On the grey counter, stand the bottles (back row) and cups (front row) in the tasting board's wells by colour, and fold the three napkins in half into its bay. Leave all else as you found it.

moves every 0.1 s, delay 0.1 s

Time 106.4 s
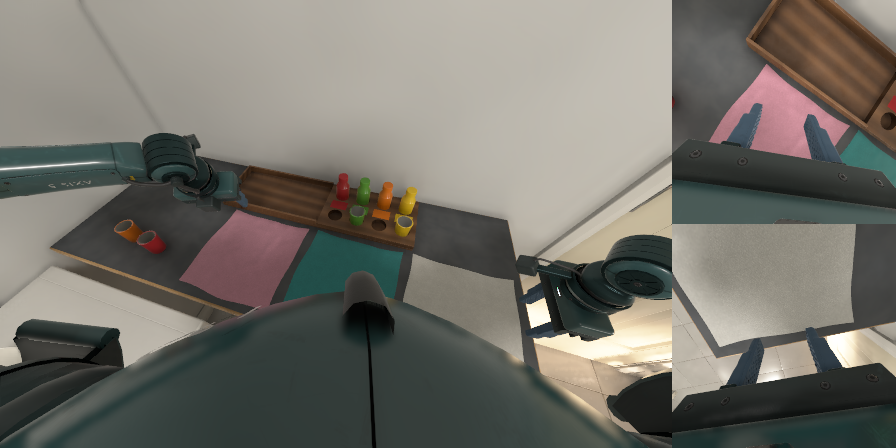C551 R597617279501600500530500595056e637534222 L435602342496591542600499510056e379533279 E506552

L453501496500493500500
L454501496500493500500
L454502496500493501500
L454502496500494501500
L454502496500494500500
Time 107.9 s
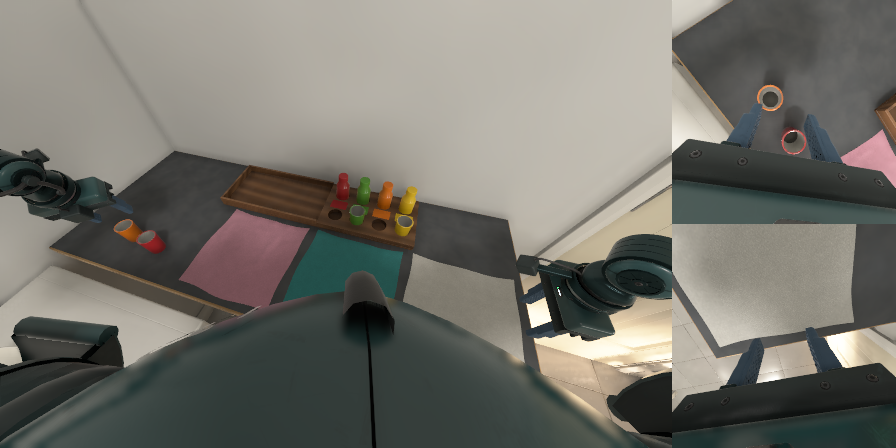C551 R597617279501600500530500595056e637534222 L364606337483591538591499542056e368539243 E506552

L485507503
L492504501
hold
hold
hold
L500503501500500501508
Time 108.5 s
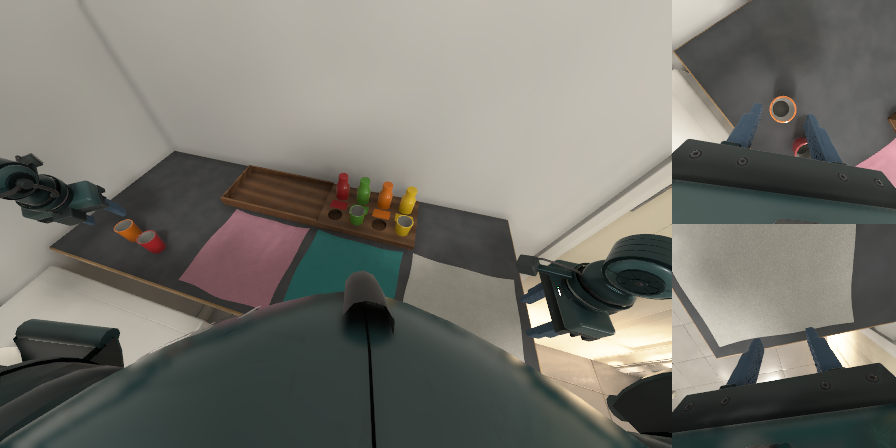C551 R597617279501600500530500595056e637534222 L359609338483591538591500542056e368539245 E506552

L500507502
L500511503
L499514504
L499518504
L499520504
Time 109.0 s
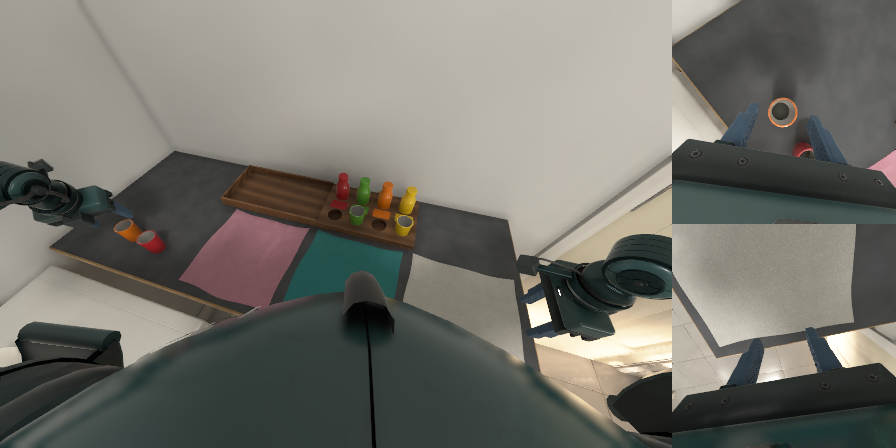C551 R597617279501600500530500595056e637534222 L359614339482591538591500542064e368538247 E506552

L499519503
L500516503
L500513502
L500509501
hold
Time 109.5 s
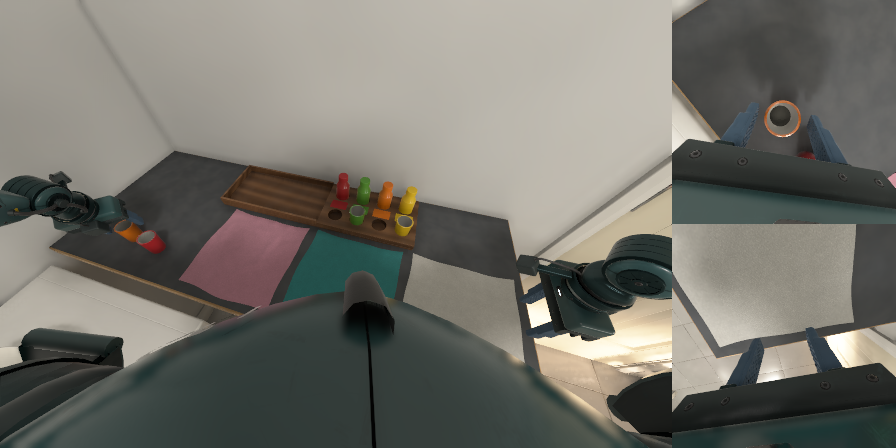C551 R597617279501600500530500595056e637534222 L359622341482591538591500542064e369538252 E506552

hold
L500500500
hold
L500500500500500500497
hold
L500500500500500500497
hold
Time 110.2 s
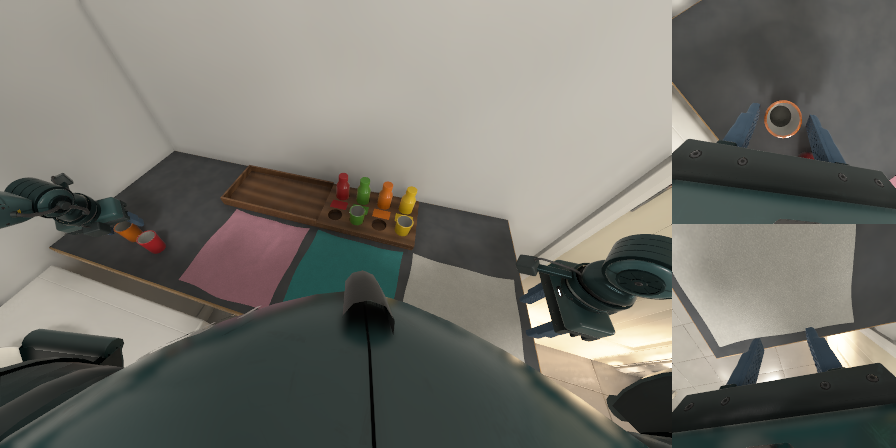C551 R597617279501600500530500595056e637534222 L358623340482591538591500542061e369539253 E506552

L500500500500500500497
hold
L500500500500500500497
hold
L500500500500500500497
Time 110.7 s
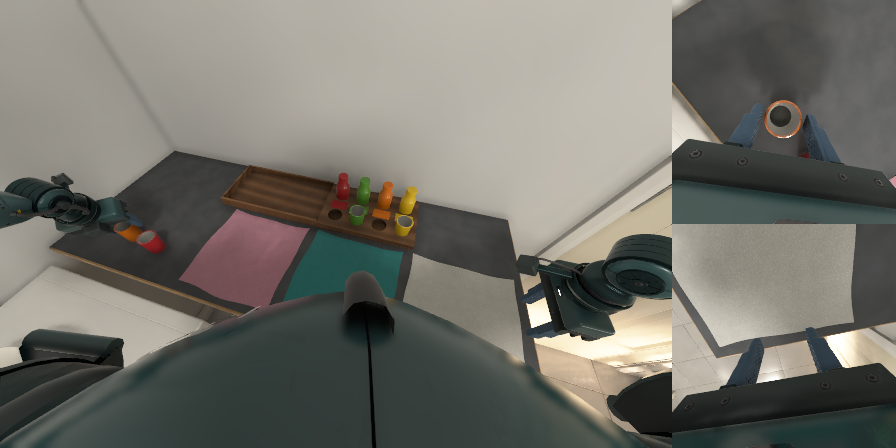C551 R597617279501600500530500595056e637534222 L358623340482591538591500542053e369539253 E506552

hold
L500500500500500500497
hold
L500500500500500500497
hold
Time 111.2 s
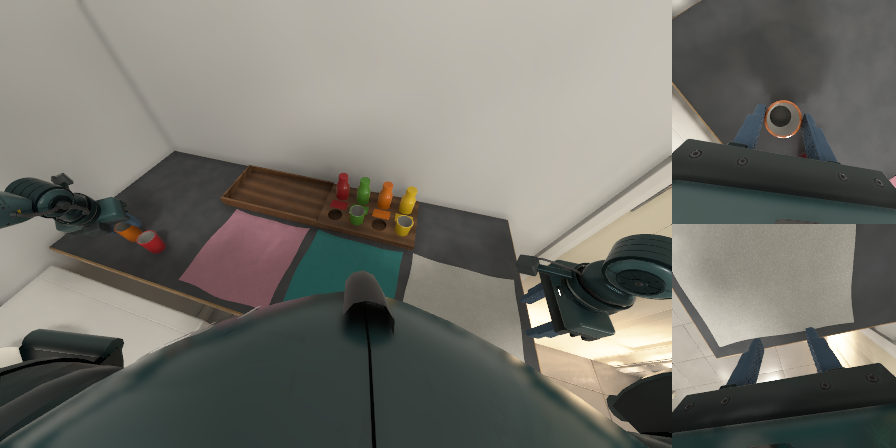C551 R597617279501600500530500595056e637534222 L358623340482591538591500542047e369539253 E506552

L500500500500500500497
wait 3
L500494500
L500487500
L500479500
L500473500
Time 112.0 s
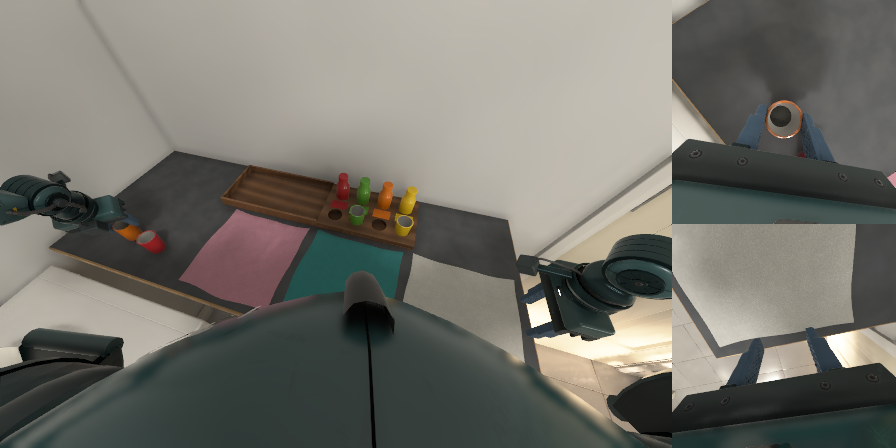C552 R597617279501600500530500595056e637534222 L358620340482591538591500542043e369538252 E506552

L502465500
L507461500
L519466501500502500500
L531476502500505500500
L539487502500506500500
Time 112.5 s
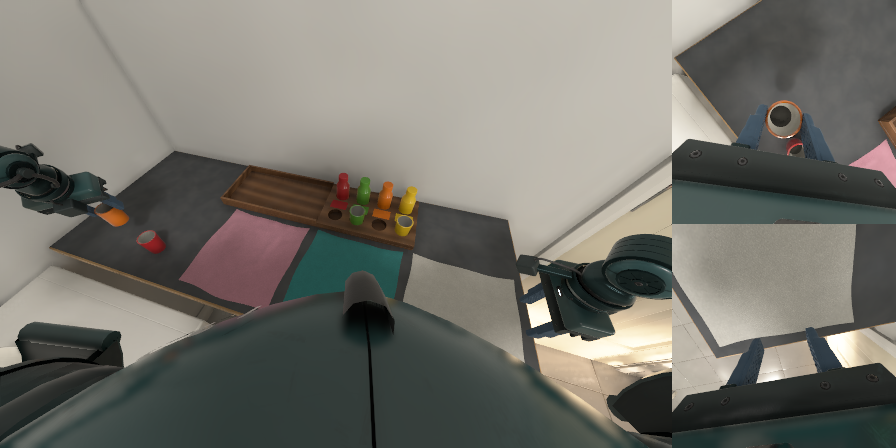C551 R597617279501600500530500595056e637534222 L362604341483591539591500541043e368538246 E506552

L543495502500506500500
L545500502500507500500
L545500503500507500500
L545500502500507500500
L545500502500507500500
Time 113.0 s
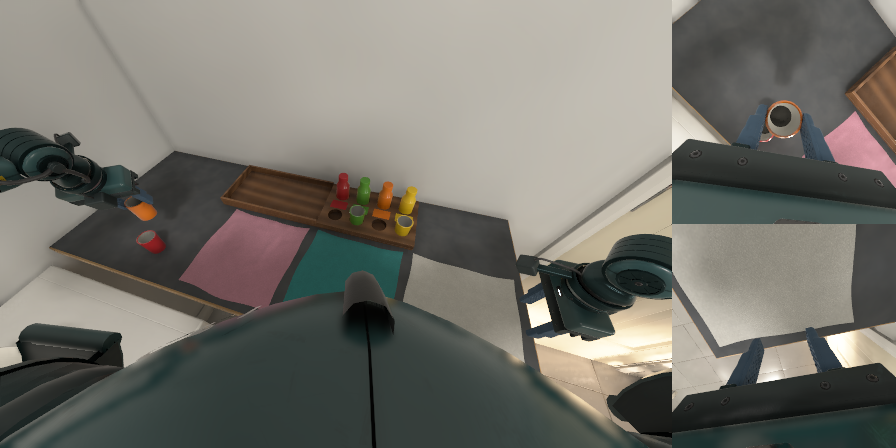C551 R597617279501600500530500595056e637534222 L384600342487590541595501530043e368537249 E506552

L545500502500507500500
L544500502500506499500
Re500500499 L544500502500506499500e505494523
L545500503500507500500e507492525
Re500500499 L545499503500507500500e508492527
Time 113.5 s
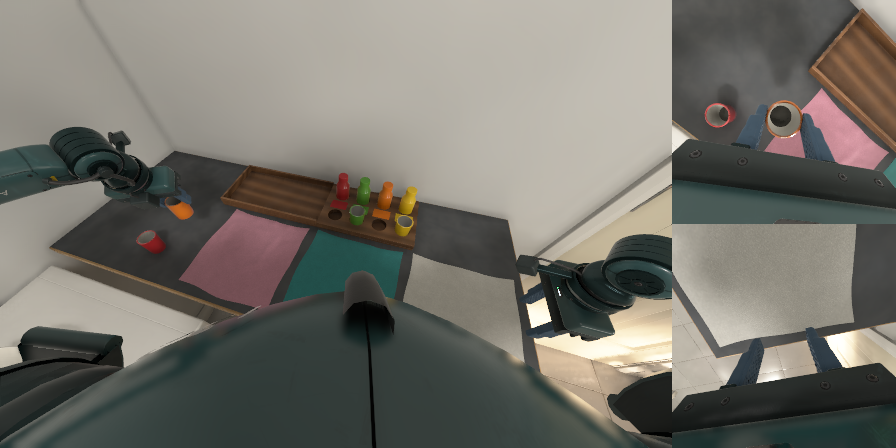C552 R597618279501600500530500595056e637534222 L407601343492591542598500518043e370537259 E506552

L545500502500507500500e510495527
L544499502500507500500e512495529
L544499501500507500500
L545499502500507499500
L545500502500507499500
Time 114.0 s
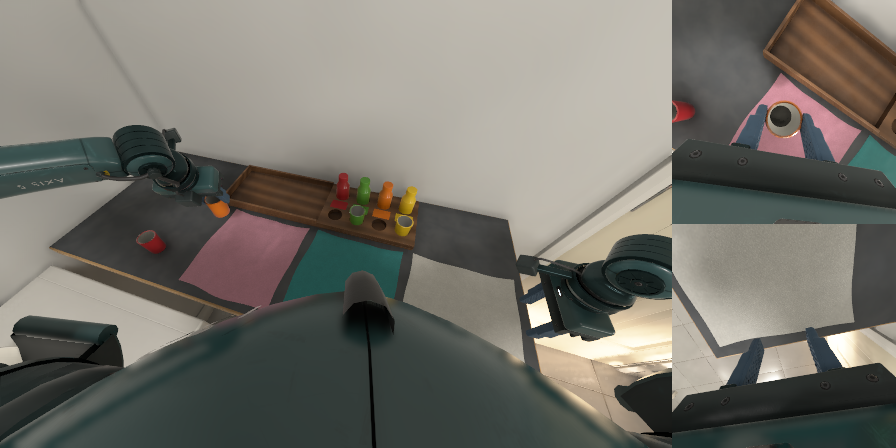C551 R597617279501600500530500595056e637534222 L431600344497590543600500506043e376533274 E506552

L545500502500506500500
L545500502500506500500
L545499502500507500500e525494531
L544499502500507500500e526493529
L544499501500507500500
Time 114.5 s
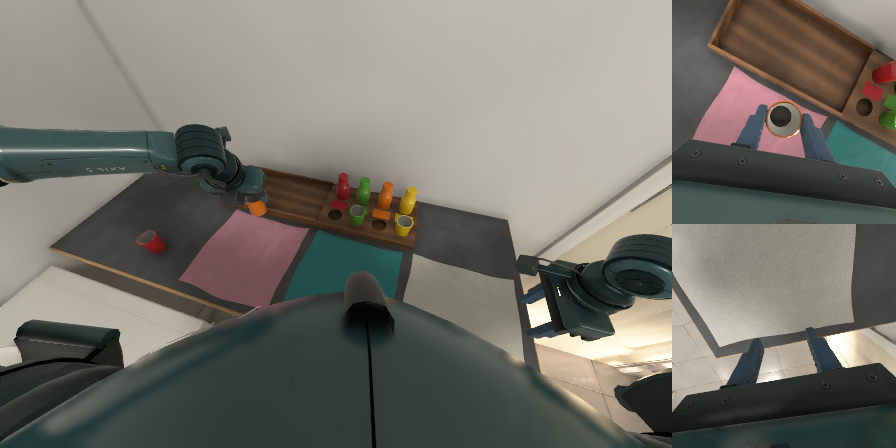C551 R597617279501600500530500595056e637534222 L454600345502591542600500494043e387531291 E506552

L545499501500507500500
L545499501500506499500
L544500500500506499500
L544499499500506500500
L545499499500506500500
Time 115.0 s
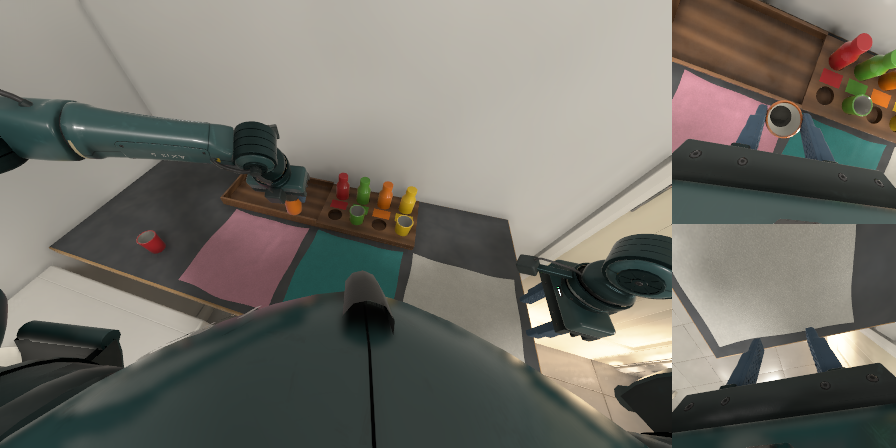C551 R597617279501600500530500595056e637534222 L477599345508591542598500482043e403530304 E506552

L545499499500505500500
L544499499500505500500
L544499499500506500500e539499514
L544499499500506499500e537497511
L545499499500505499500e537500509
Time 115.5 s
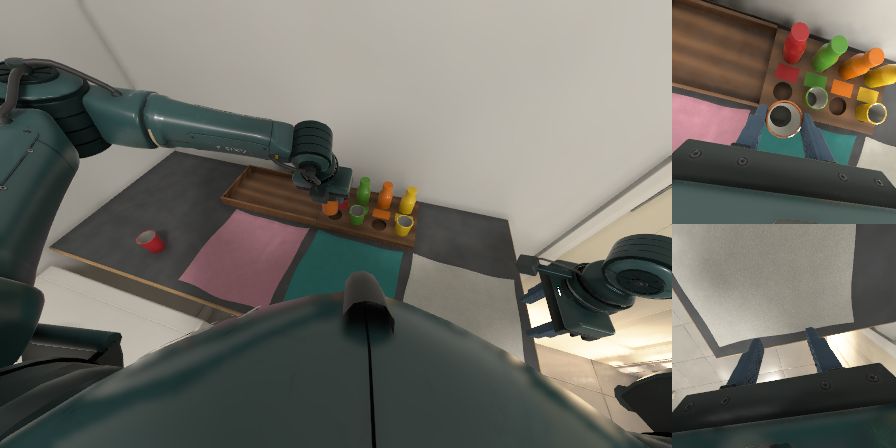C552 R597617279501600500530500595056e637534222 L501600345511591541596501473043e423531314 E506552

L544500499500505500500
L544501500500506500500
L542506501501506500500
L536516505
L529525508
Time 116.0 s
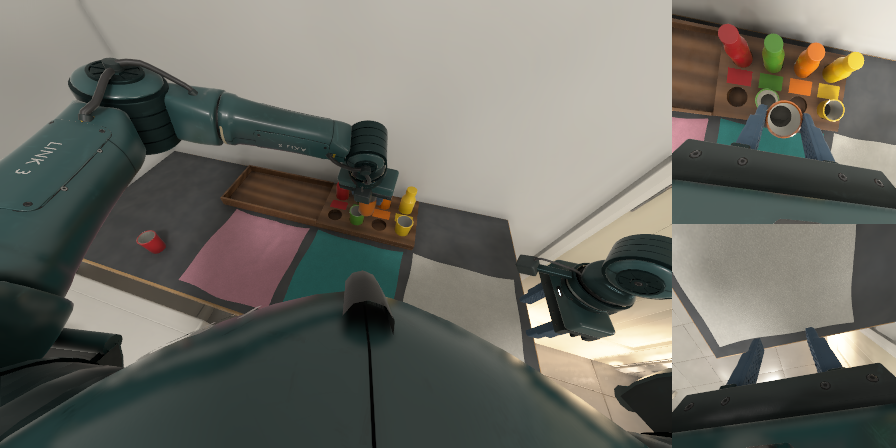C551 R597617279501600500530500595056e637534222 L524600345515591539593500463043e443532317 E506552

L518530507
L509528505
L503522502
L500516501
L500509500
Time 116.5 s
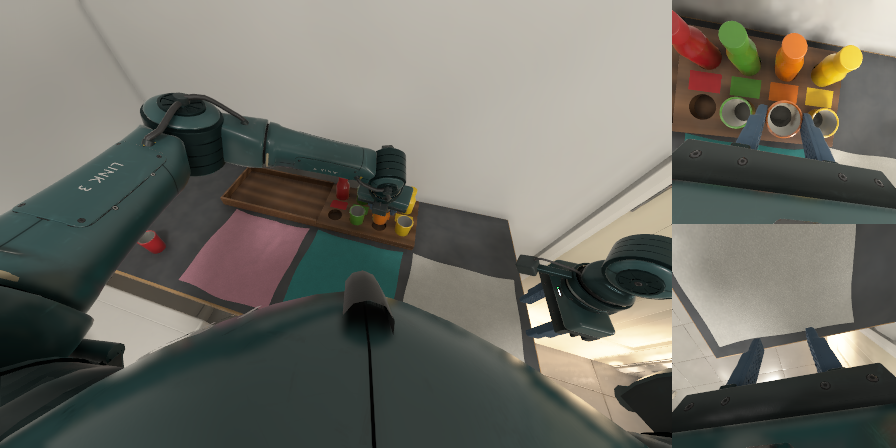C551 R597617279501600500530500595056e637534222 L533614348516591540593500463043e453541317 E506552

hold
hold
hold
L500501500
L500502499
L500503498
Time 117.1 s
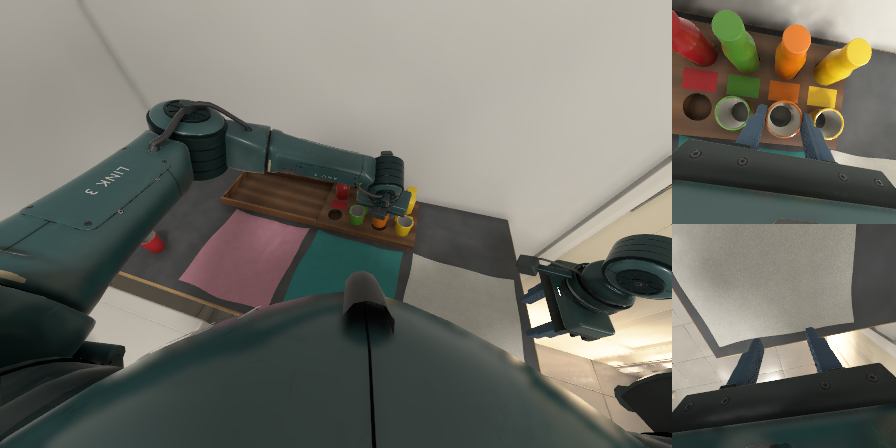C551 R597617279501600500530500595056e637534222 L533616348516590540593500462043e454542317 E506552

hold
L500502499
L500503500
L500505500
L500505500
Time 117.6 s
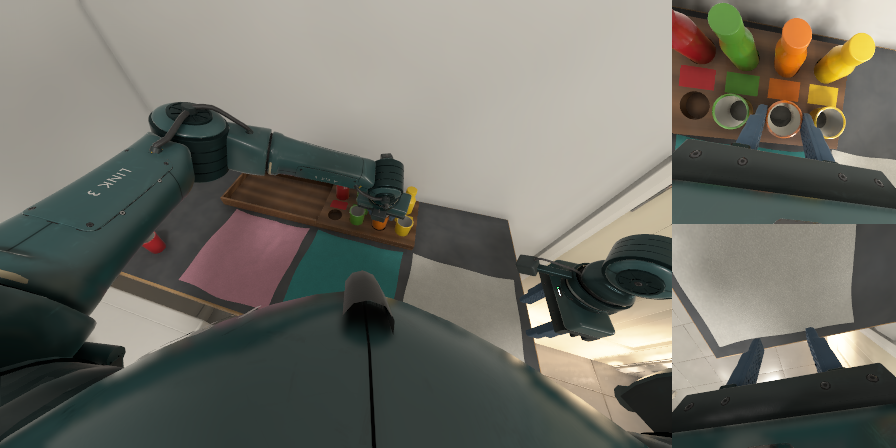C551 R597617279501600500530500595056e637534222 L533617347516590540593500462043e454543316 E506552

L500504500
L500504501
L500504500
L500504500
L500503500
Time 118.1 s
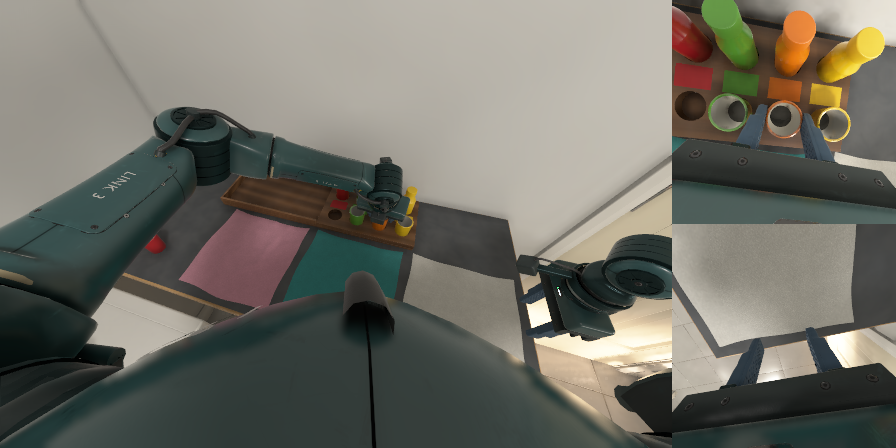C551 R597617279501600500530500595056e637534222 L533620347516590540593500462043e454544316 E506552

L500503500
L500503500
L500503500
hold
L500500500
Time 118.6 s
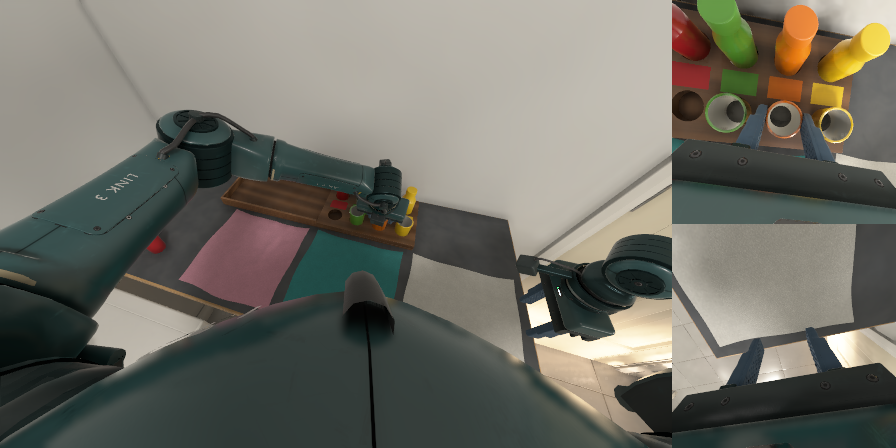C551 R597617279501600500530500595056e637534222 L533621347516590540593500462043e454545316 E506552

hold
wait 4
L500500500500500500509
hold
hold
hold
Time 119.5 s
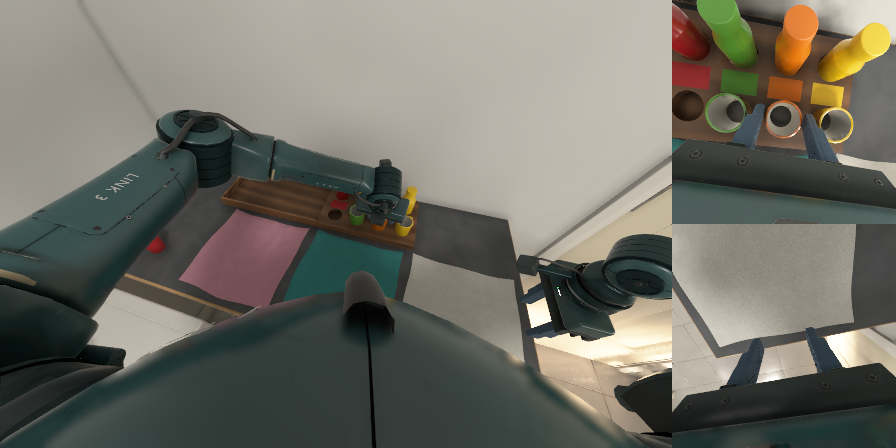C551 R597617279501600500530500595056e637534222 L533621347516590540593500462052e454545316 E506552

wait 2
L499494498
L499487496
L498478494
L495473492
L488468491500499500500
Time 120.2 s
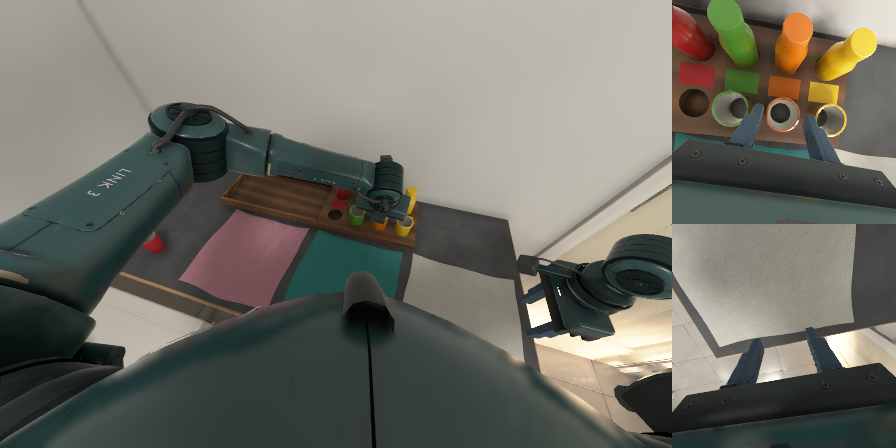C551 R597617279501600500530500595056e637534222 L532616346516590540593500462052e453542317 E506552

L479468490500498500500
L467477492500496500500
L458489496500494500500
L453497498499493500500
L452499498499493500500
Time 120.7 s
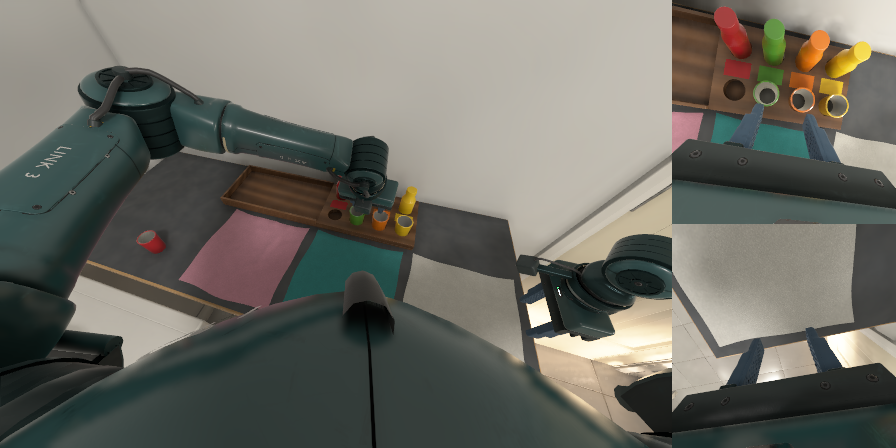C551 R597617279501600500530500595056e637534222 L519603342514590541595500468052e439533317 E506552

L452499498500493500500
L453499498500493501500
L452499498500493501500
L452500498500493500500
L452500498500493500500
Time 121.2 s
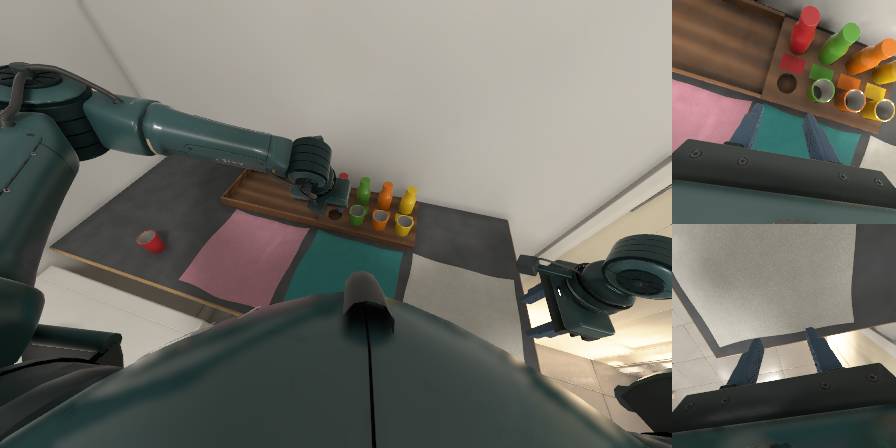C551 R597617279501600500530500595056e637534222 L494602341509590542598500480052e418531312 E506552

L453499498499493500500
L453499498499493500500
L453499498500493500500
L452499498500493501500e466498472
L452499498500493501500e468498470
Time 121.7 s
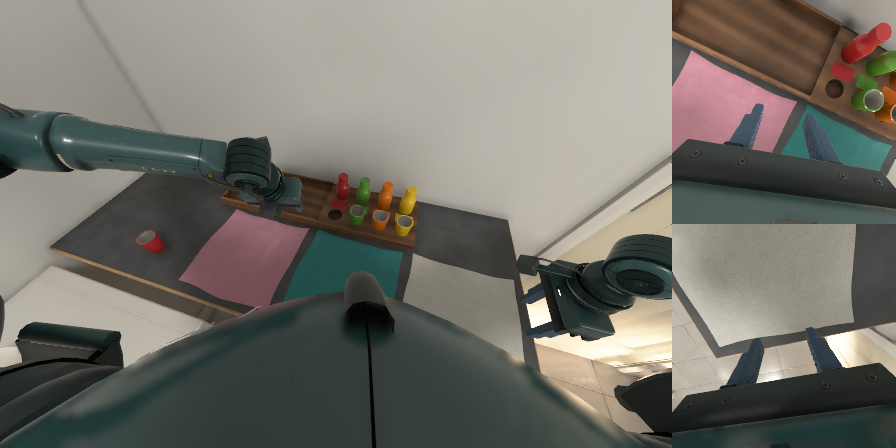C551 R597617279501600500530500595056e637534222 L469602339504590542600499492052e397532300 E506552

L453499498500493500500e469500467
L452499497500493500500
L452500496500493500500
L453501495500493500500
L453502494500494501500
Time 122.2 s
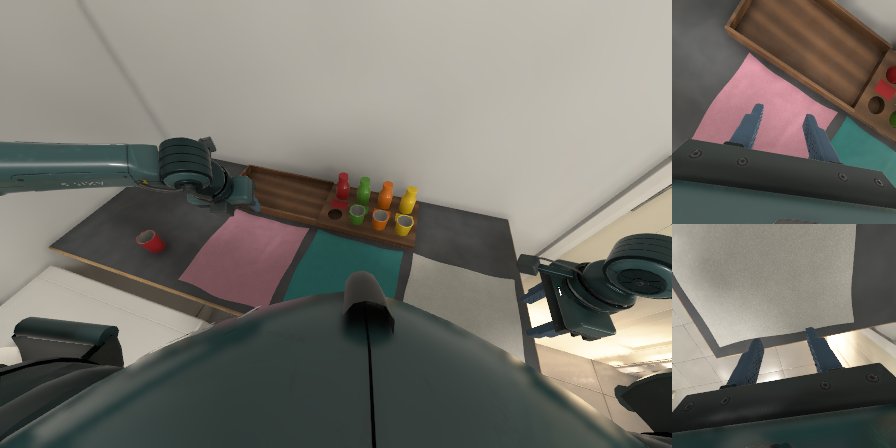C551 R597617279501600500530500595056e637534222 L444601338499590543600499505052e380532282 E506552

L453502492500494501500
L453502492500494500500
L454502492500493500500
L453502492500493500500
L453502491500493500500
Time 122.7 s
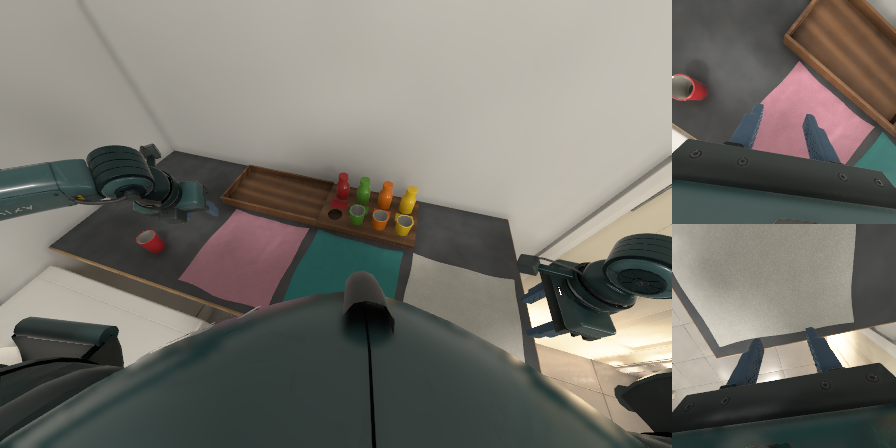C551 R597617279501600500530500595056e637534222 L420602334494590542599499516052e371536260 E506552

L453503491500494500500
L454503491499494501500
L454503492499494501500
L455504494500494500500
L460508496e501506480
